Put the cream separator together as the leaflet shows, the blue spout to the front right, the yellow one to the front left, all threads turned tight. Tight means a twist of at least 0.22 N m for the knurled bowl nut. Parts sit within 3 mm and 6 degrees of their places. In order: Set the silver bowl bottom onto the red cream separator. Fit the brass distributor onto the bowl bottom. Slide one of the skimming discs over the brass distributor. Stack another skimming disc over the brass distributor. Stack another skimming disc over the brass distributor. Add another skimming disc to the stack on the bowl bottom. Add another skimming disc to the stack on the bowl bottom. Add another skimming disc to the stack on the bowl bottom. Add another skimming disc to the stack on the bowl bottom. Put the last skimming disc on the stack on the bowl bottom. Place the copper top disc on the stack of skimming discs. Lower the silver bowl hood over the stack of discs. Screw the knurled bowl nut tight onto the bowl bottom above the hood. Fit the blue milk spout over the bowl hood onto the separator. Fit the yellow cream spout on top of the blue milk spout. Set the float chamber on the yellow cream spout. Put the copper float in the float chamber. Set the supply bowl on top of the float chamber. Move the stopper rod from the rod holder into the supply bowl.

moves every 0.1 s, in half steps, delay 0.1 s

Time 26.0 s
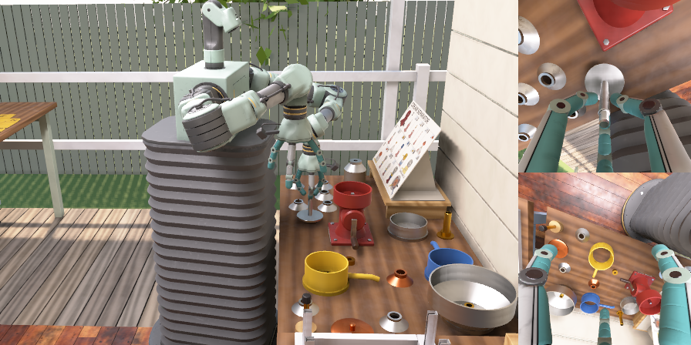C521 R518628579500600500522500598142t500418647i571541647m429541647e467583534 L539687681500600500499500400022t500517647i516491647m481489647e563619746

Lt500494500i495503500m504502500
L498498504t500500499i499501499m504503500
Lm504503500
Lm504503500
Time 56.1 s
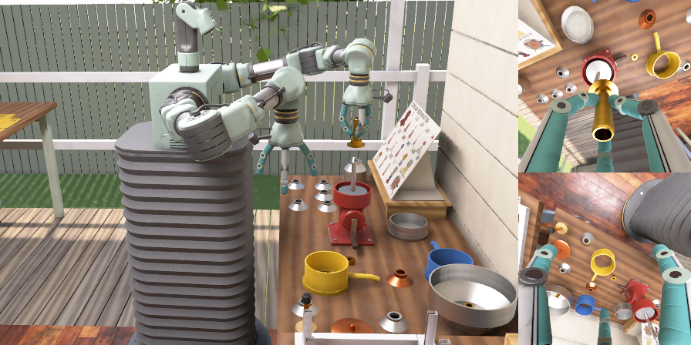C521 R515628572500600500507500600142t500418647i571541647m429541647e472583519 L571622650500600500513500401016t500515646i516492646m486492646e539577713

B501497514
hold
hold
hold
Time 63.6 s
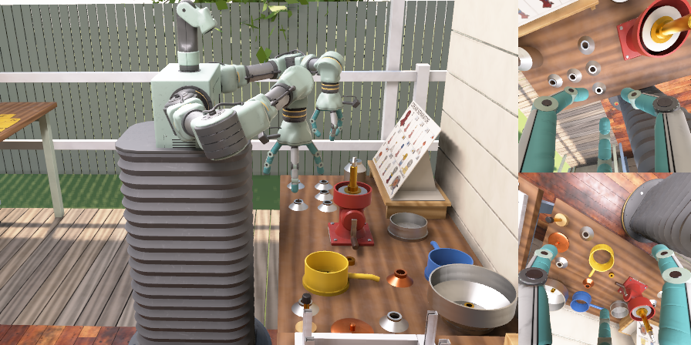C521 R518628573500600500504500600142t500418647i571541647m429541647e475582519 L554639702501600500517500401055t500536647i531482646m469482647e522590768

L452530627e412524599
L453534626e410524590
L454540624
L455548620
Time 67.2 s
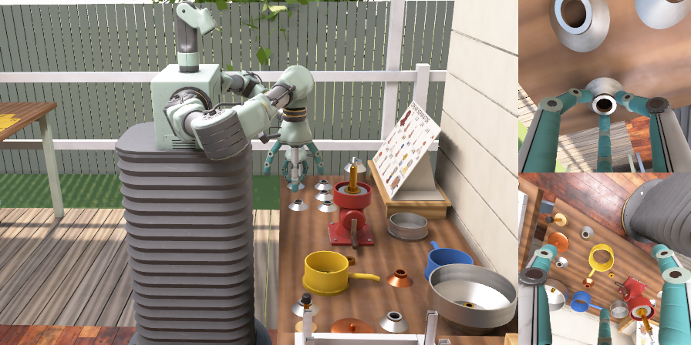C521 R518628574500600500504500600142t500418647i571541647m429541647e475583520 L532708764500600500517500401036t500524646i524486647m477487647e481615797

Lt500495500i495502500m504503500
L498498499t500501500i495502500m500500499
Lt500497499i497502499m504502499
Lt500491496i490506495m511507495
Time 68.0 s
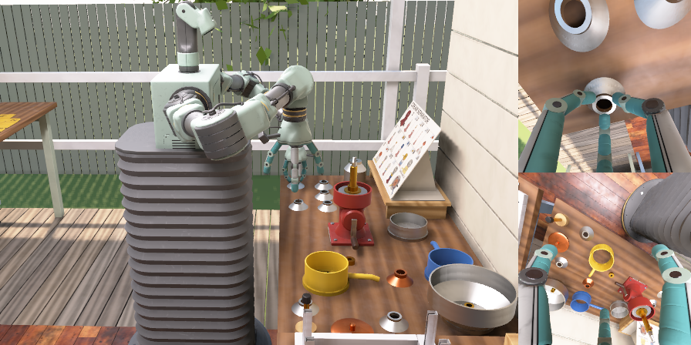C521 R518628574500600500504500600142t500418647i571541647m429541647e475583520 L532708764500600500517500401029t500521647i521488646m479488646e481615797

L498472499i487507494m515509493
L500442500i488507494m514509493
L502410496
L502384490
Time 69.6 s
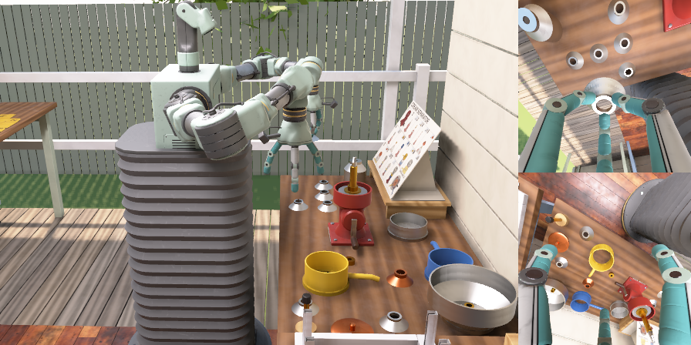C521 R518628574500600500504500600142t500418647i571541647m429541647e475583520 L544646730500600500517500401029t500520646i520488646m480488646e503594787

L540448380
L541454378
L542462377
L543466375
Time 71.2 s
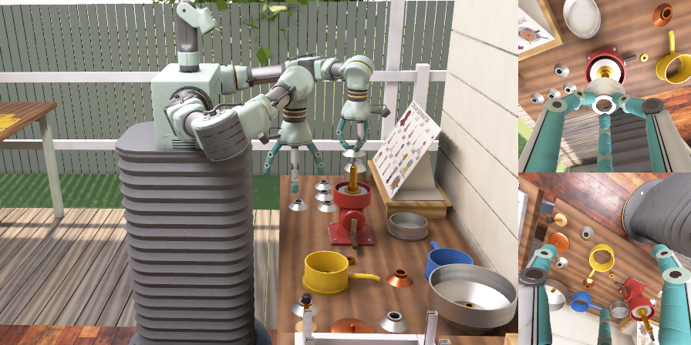C521 R518628573500600500504500600142t500418647i571541647m429541647e475582520 L571636653500600500517500401029t500521646i520488646m480488647e540586716

L497498501
hold
hold
hold
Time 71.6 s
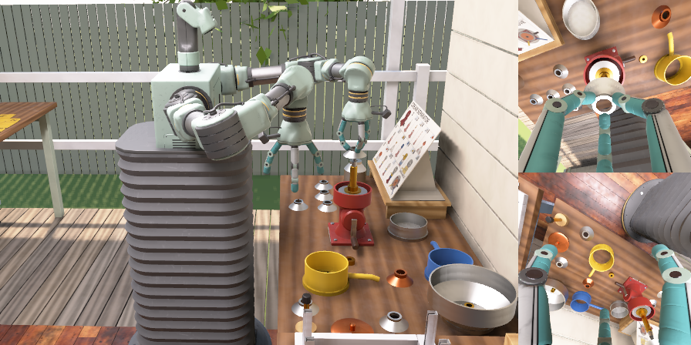C521 R518628574500600500504500600142t500418647i571541647m429541647e475582520 L571636653500600500517500401029t500521646i520488646m480488647e540586716

hold
hold
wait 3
L498498506
L497498507
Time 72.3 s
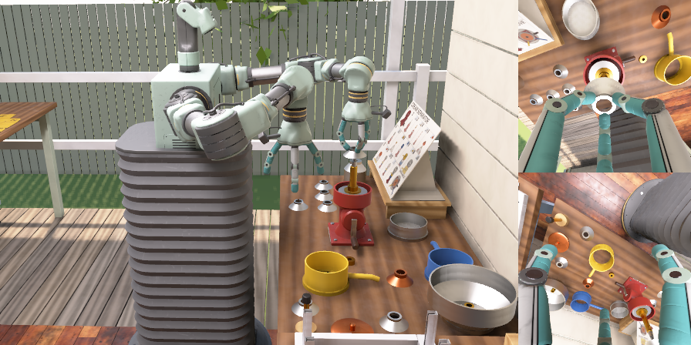C521 R518628573500600500504500600142t500418647i571541647m429541647e475582520 L571636653500600500517500401029t500521646i520488646m480488647e540586716

hold
hold
hold
hold
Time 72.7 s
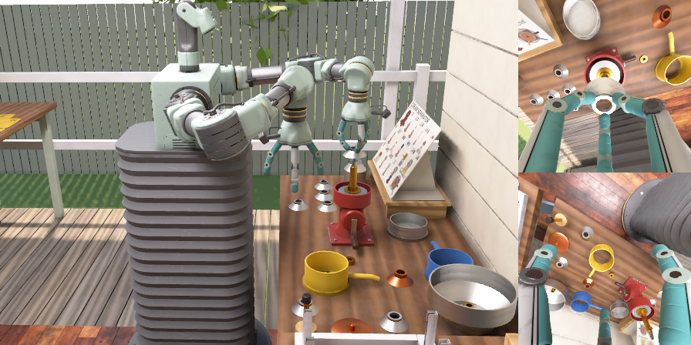C521 R518628573500600500504500600142t500418647i571541647m429541647e475582520 L571636654500600500517500401029t500521646i520488646m480488647e540586717

L497516501
L498536499
L497556501
L497560501
L497552503
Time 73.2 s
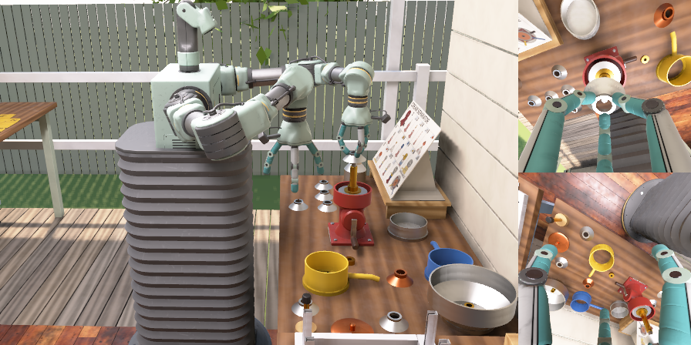C521 R518628573500600500504500600142t500418647i571541647m429541647e475582520 L571642654500600500517500401029t500521646i520488646m480488647e540591717

L497544503
L497540503
L497544503
L497552501
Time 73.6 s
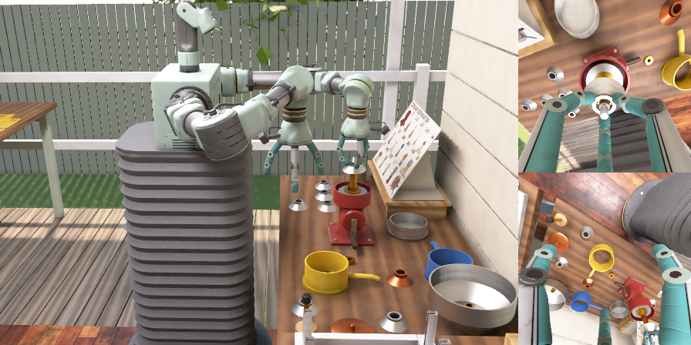C521 R518628573500600500504500600142t500418647i571541647m429541647e475582520 L571651654500600500517500401029t500521646i520488646m480488647e540597717

L497560501e498548495
L497566501e498556490
L497564501
L497544503
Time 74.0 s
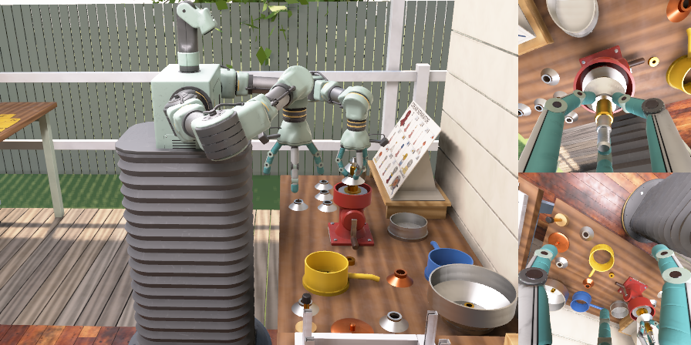C521 R518628573500600500504500600142t500418647i571541647m429541647e475583520 L571661654500600500517500401029t500521646i520488646m480488647e540605717

hold
hold
hold
Lt499489496i489507495m515510493
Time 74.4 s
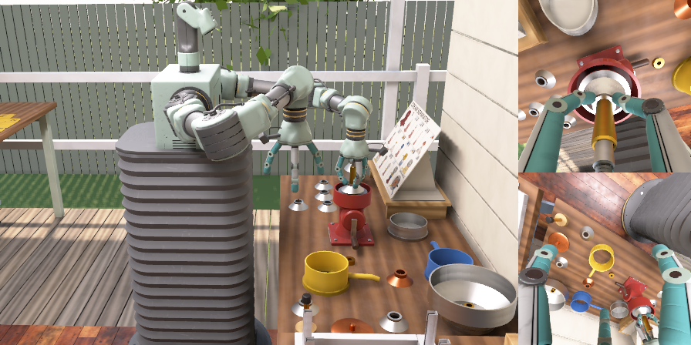C521 R518628573500600500504500600142t500418647i571541647m429541647e475583520 L571666654500600500517500401029t500521646i520488646m480488647e539607717

hold
Lt500495498i494504498m508505497
L499496502t500500499i499500500m499500500
L499494502t500501500i501499500m499499500
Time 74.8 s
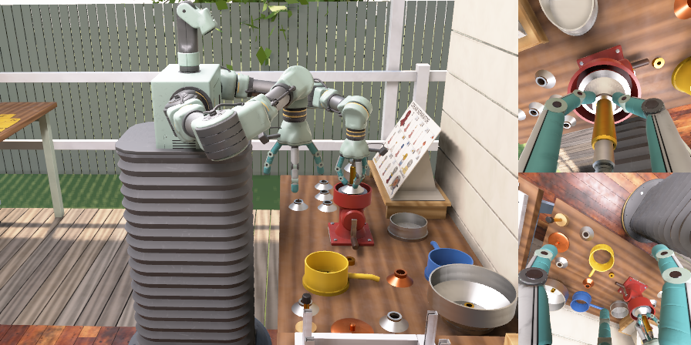C521 R518628573500600500504500600142t500418647i571541647m429541647e475583520 L571666654500600500517500401030t500522647i521488647m479488647e539607717

L497492501t500502500i502498500m497499500
L497480501t500503500i503498500m497498500
L497458501t500509500i507496500m493496500
L497426501t500512500i509495500m492495500
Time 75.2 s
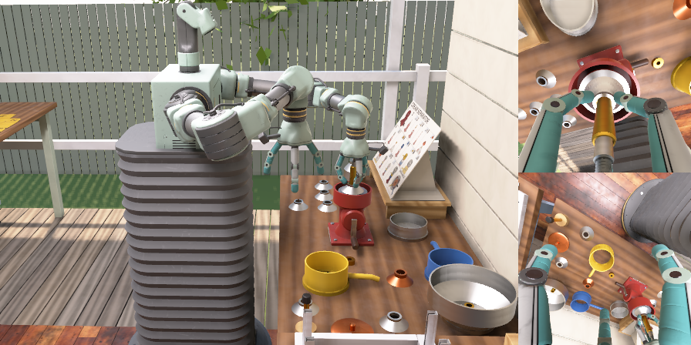C521 R518628573500600500504500600142t500418647i571541647m429541647e475583520 L571663654500600500517500401039t500526647i524486647m475486647e540605717

L497396503i507496500
L498380506
L496384509
L493406532
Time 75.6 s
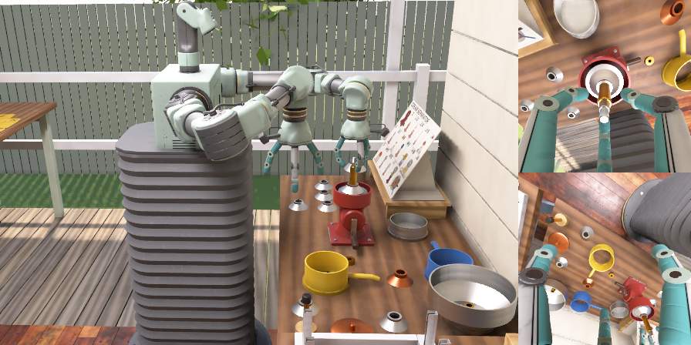C521 R518628573500600500504500600142t500418647i571541647m429541647e475583520 L571645654500600500516500401055t500536647i531482647m469482647e540593717

L491434566
L489462602e488484589
L486482624e482498608
L483494636e473504619
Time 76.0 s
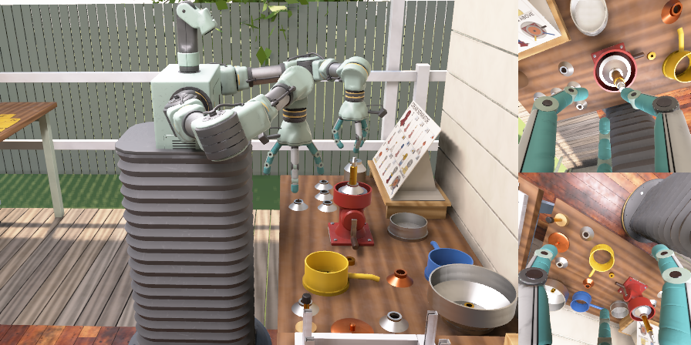C521 R518628573500600500504500600142t500418647i571541647m429541647e475583520 L570637668500600500517500401055t500536647i531482647m469482647e538587730

L482502638e468506617
L482506638e459506615
L483510636e456510609
L483514636e452514603
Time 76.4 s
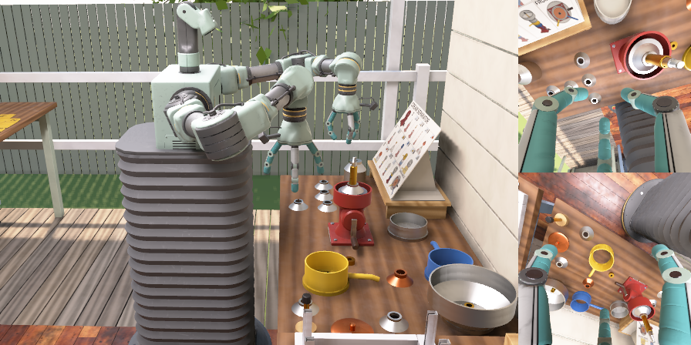C521 R518628574500600500504500600142t500418647i571541647m429541647e475583520 L568638691501600500517500401055t500536647i531482647m469482647e532588751

L485520637
L484526634
L484532634
L485538631
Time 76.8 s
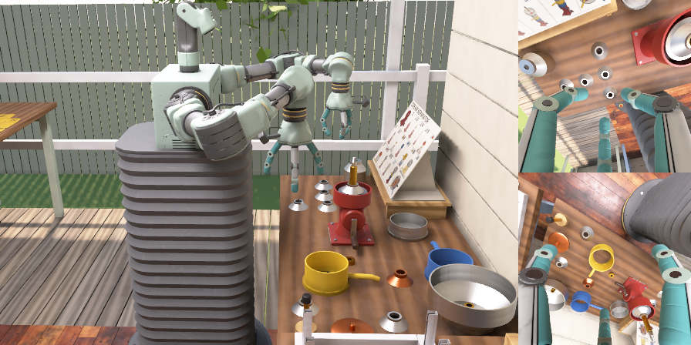C521 R518628574500600500504500600142t500418647i571541647m429541647e475583519 L565642714500600500517500401055t500536647i531482647m469482647e521591769

L484544628
L486554624
L486562620
L486574614
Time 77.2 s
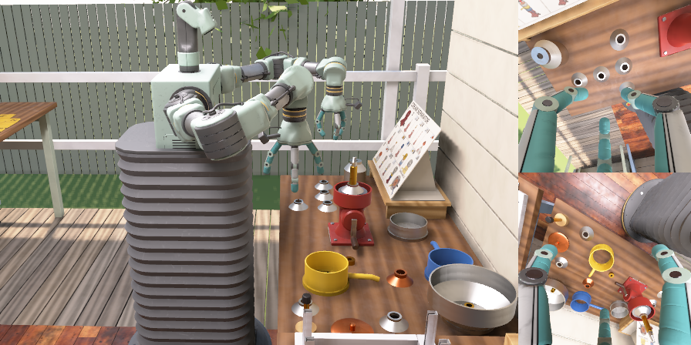C521 R518628574500600500504500600142t500418647i571541647m429541647e475583519 L563651735500600500517500401055t500536647i531482647m469482647e510595781

L488584606
L488594595
L490604585
L490612570
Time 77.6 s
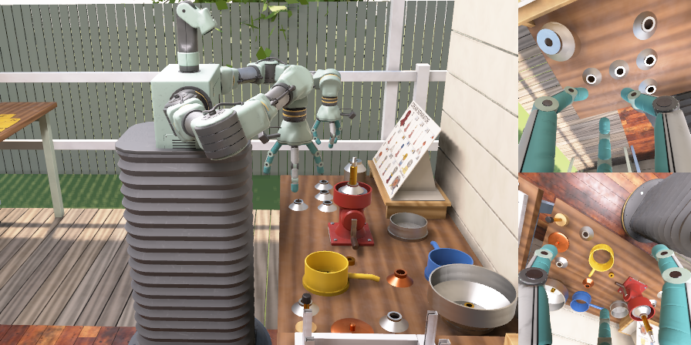C521 R518628574500600500504500600142t500418647i571541647m429541647e475583520 L562667752500600500516500401055t500536647i531482647m469482647e501602788

L491620557
L493624543
L496626531
L497616518
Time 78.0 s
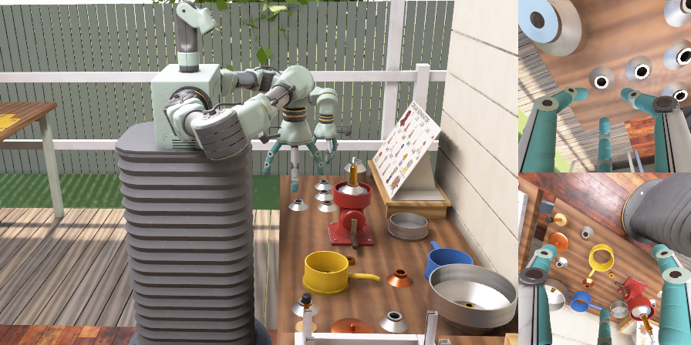C521 R518628574500600500504500600142t500418647i571541647m429541647e475583520 L561688761500600500517500401055t500536647i531482647m469482647e499611788

L497596507
L497564501
L498532499
hold
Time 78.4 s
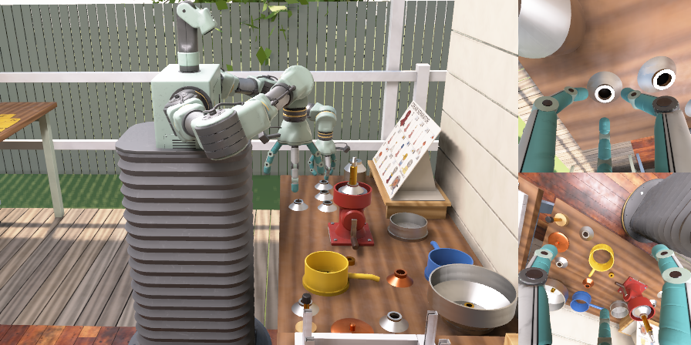C521 R518628574500600500504500600142t500418647i571541647m429541647e475583520 L561702762500600500517500401055t500536647i531482647m469482647e499617786

hold
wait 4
L499496497
hold
hold
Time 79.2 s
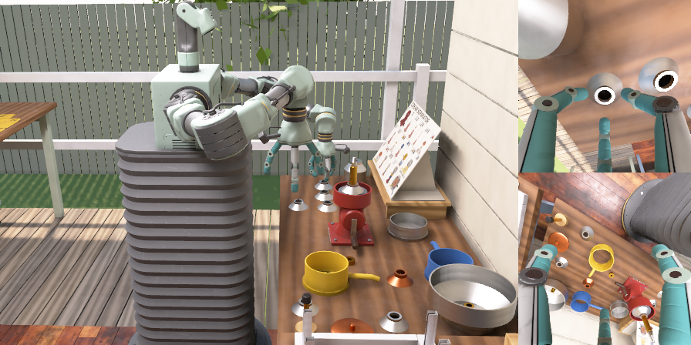C521 R518628574500600500504500600142t500418647i571541647m429541647e475583520 L561702761500600500517500401055t500536647i531482647m469482647e500617786

hold
L498512499t500495500i496502500m504503500
L498526499i495503500m505503500
L496536498t500495500m505503500
L498532499t500495500i495503500m505503500
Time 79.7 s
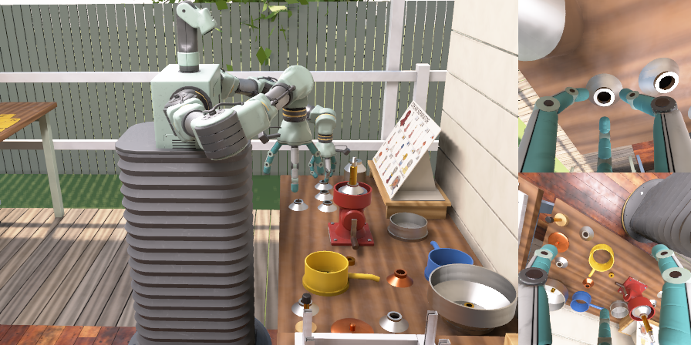C521 R518628574500600500504500600142t500418647i571541647m429541647e475583520 L561705761500600500517500401047t500531647i528484647m472484647e500619785

L498522499t500495500i495503500m505503500
Lt500495500i495503500m505503500
L498500499t500495500i495503500m505503500
Lt500495500i495503500m505503500
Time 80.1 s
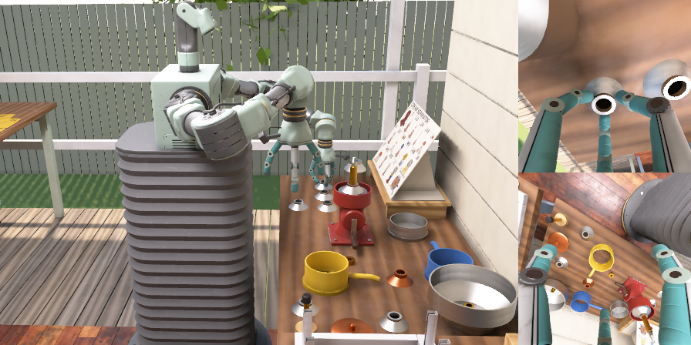C521 R518628574500600500504500600142t500418647i571541647m429541647e475583520 L561709761500600500517500401035t500526647i523487647m477487647e500621784

Lt500495500i499500500m501500500
Lt500499500i497501499m503501499
Lt500494497i491505496m510505496
Li491506496
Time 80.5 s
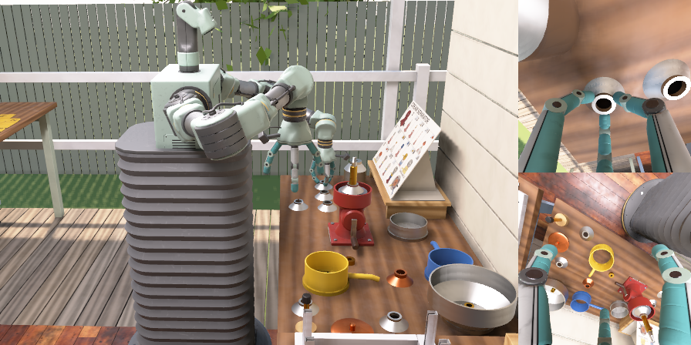C521 R518628574500600500504500600142t500418647i571541647m429541647e475583520 L561708761500600500517500401033t500523647i522487647m478488648e500621784

Lt500493497i490506496m510506496
Lt500494498
hold
hold
L498480499
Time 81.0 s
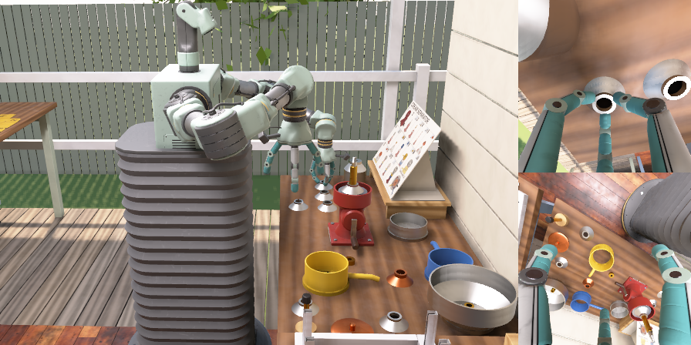C521 R518628574500600500504500600142t500418647i571541647m429541647e475583520 L561708761500600500517500401030t500523647i521488647m479489647e500621784

L498456499
L499420497t500492497i490506496m511505495
L499392493t500491497i489507496m513506495
L500372485t500491496i488508495m514506494
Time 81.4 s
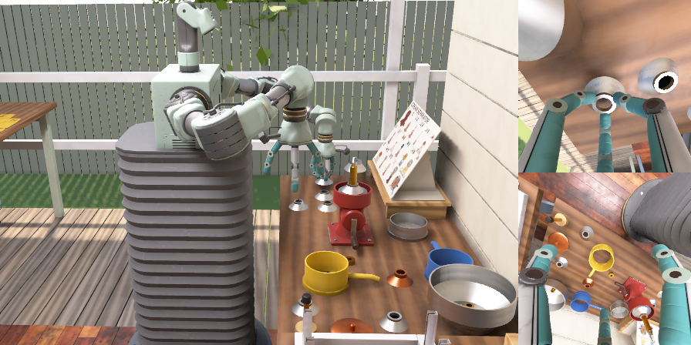C521 R518628574500600500504500600142t500418647i571541647m429541647e475583520 L561698761500600500517500401029t500522646i520488647m480489647e499615787

L499362476t500490496i487508494m514507494
L502362464t500489496i485509493m515508493
L503364453t500489495i484510492m516509492
L504372441t500488495i483510491m517509491
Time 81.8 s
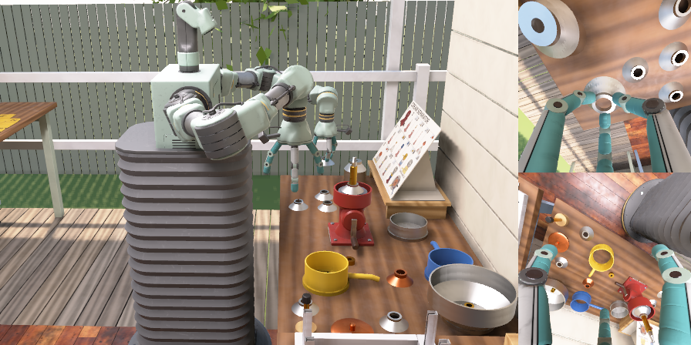C521 R518628574500600500504500600142t500418647i571541647m429541647e475583520 L561675755501600500517500401029t500521646i520488647m480489647e500605789

L505376428t500487494i482511490m518510490
L506386415i481512490m519510490
L508394405t500486493i480512489m520511489
L507406397
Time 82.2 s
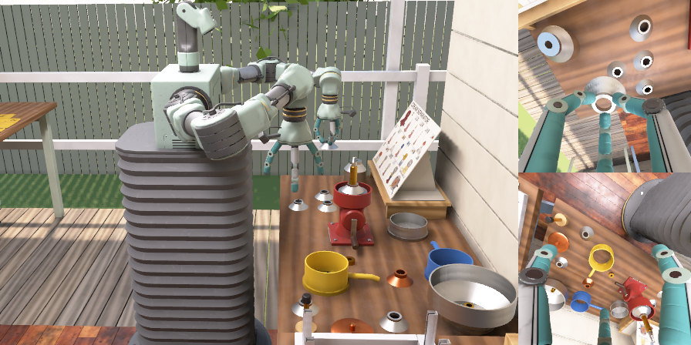C521 R518628574500600500504500600142t500418647i571541647m429541647e475583520 L563656742501600500517500401028t500521646i520488647m480489647e506597785

L509414388
L510426380
L510434374
L510446369
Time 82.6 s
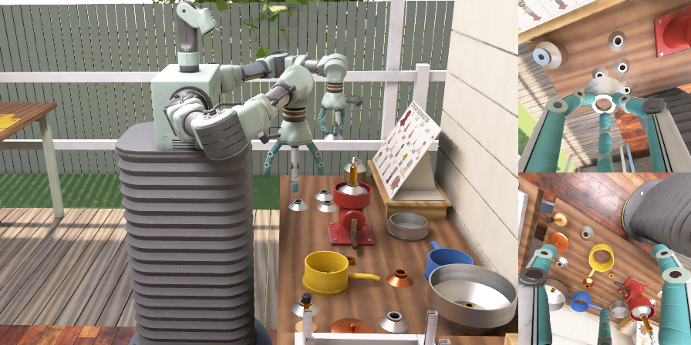C521 R518628574500600500504500600142t500418647i571541647m429541647e475583520 L565643722500600500517500401028t500521646i520488647m480489647e517590774

L511452368
L511460368e567486398
L512466366t500486494i480513489m521510489
L511474363
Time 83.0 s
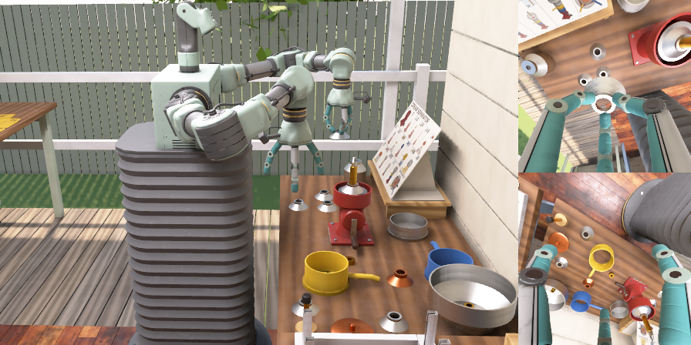C521 R518628574500600500504500600142t500418647i571541647m429541647e475583520 L567636700500600500517500401028t500521646i520488647m480489647e528587758

L511480361
L511484361
L511488363
L511494363
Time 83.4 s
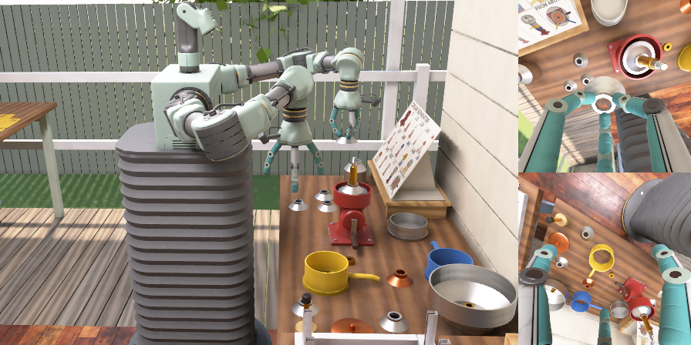C521 R518628573500600500504500600142t500418647i571541647m429541647e475583520 L569633676500600500517500401028t500521646i520488647m480489647e536584737

L510498369
L506510394e517512390
L504518424
L502518460
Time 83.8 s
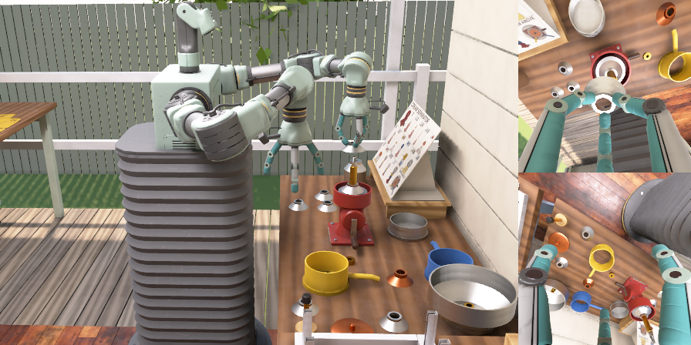C521 R518628573500600500504500600142t500418647i571541647m429541647e475583520 L571634656500600501517501401028t500521646i520488647m480489647e539585718

L500508485
hold
hold
hold
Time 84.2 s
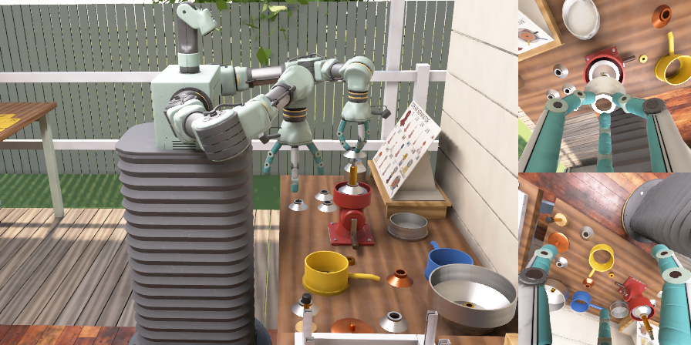C521 R518628574500600500504500600142t500418647i571541647m429541647e475583520 L571636654500600500517500401028t500521646i520488647m480489647e540586716

hold
hold
hold
L498498506
hold
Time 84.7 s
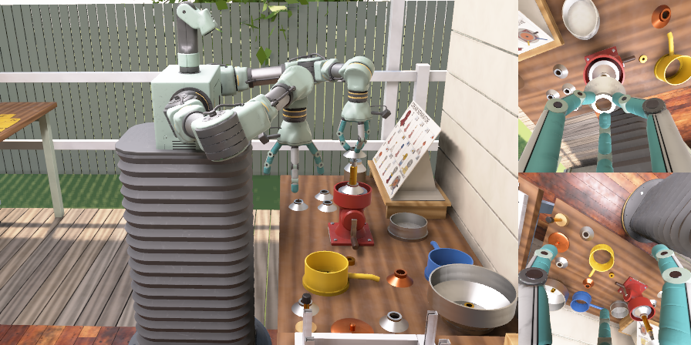C521 R518628573500600500504500600142t500418647i571541647m429541647e475583520 L571636653500600500517500401028t500521646i520488647m480489647e540586716

hold
L497498503
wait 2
L497516501i479513488
L496536500
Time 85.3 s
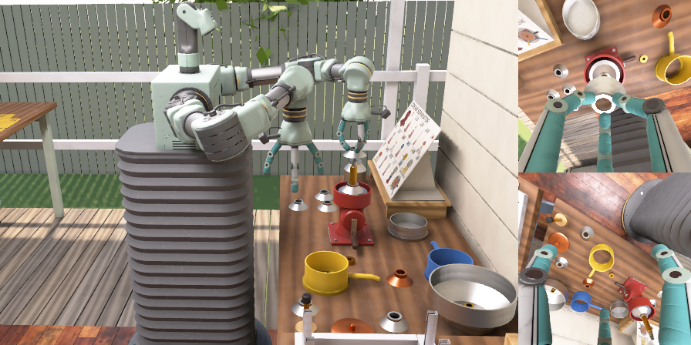C521 R518628573500600500504500600142t500418647i571541647m429541647e475583520 L571636654500600500517500401028t500521646i520488647m480489647e540587717

L495554502
L497556503
L497550503
L497542501
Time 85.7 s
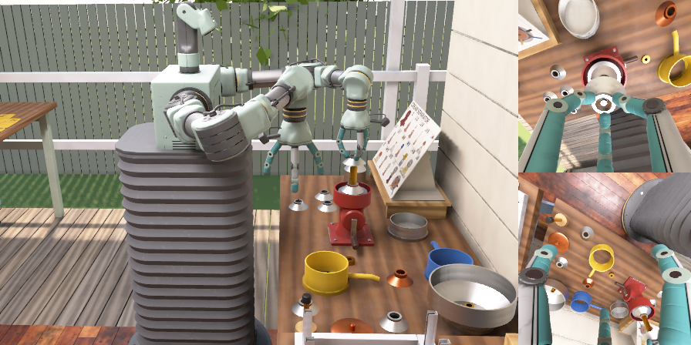C521 R518628573500600500504500600142t500418647i571541647m429541647e475583520 L571645654500600500517500401028t500521646i520488647m480489647e540593717

L497538501
L497540503
L497548503
L498556504
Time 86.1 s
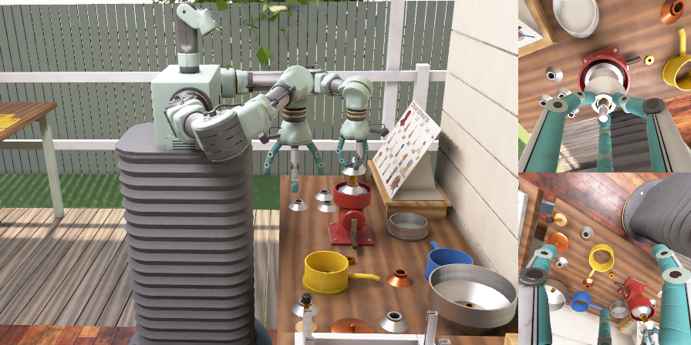C521 R518628573500600500504500600142t500418647i571541647m429541647e475583520 L571652654500600500517500401028t500521646i520488647m480489647e540598717

L497564501e497554492
L499562502
L497542501
L497520503
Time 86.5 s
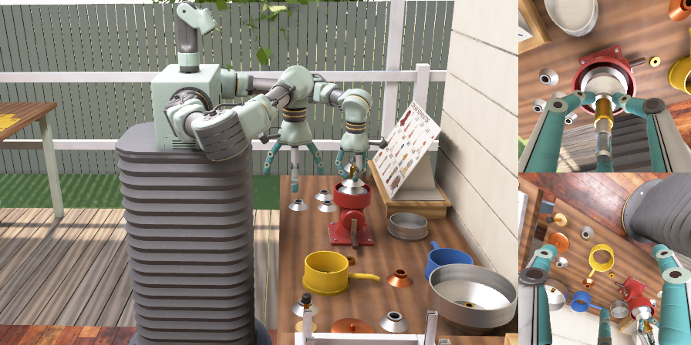C521 R518628573500600500504500600142t500418647i571541647m429541647e475582520 L571663654500600500517500401028t500521646i520488647m480489647e540606717

hold
hold
hold
hold
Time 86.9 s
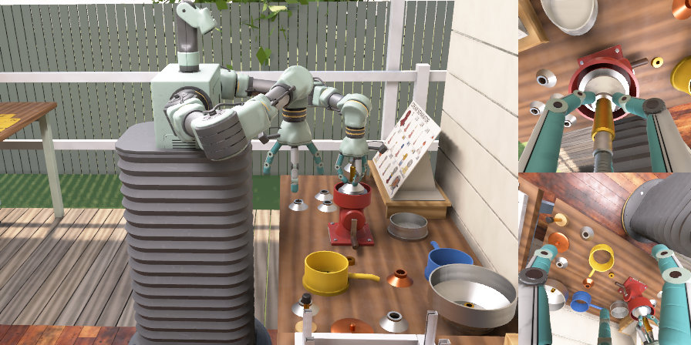C521 R518628573500600500504500600142t500418647i571541647m429541647e475582520 L571664654500600500517500401028t500521646i520488647m480489647e539606717

Lt500493498i489507495m511505496
Lt500499500i499500500m501500500
L497496501t500501500i501499500m499499500
L497490501t500502499i502499500m498499500
L499468502t500504499i503498499m497498499
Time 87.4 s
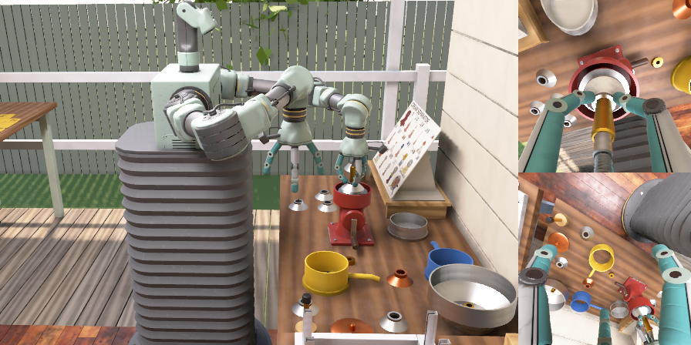C521 R518628573500600500504500600142t500418647i571541647m429541647e475582520 L571664654500600500517500401032t500523647i522487647m479488647e539606717

L498442504t500508500i507496500m493496500
L498408504t500511501i509495500m490494500
L497386503t500509501m492495500
L496384509t500506500
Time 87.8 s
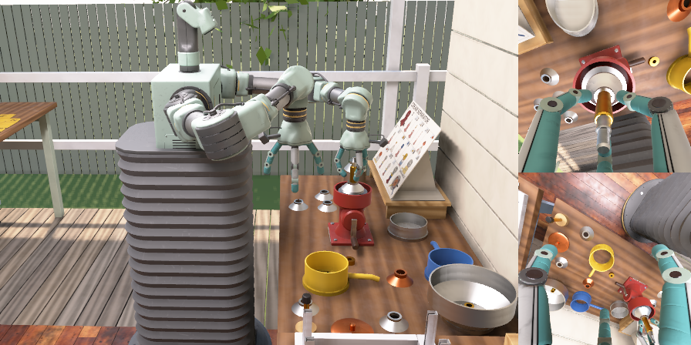C521 R518628573500600500504500600142t500418647i571541647m429541647e475582520 L571654654500600500517500401049t500532647i528483647m472484647e540597717

L493400521
L489428556
L485454591e490480580
L480478622
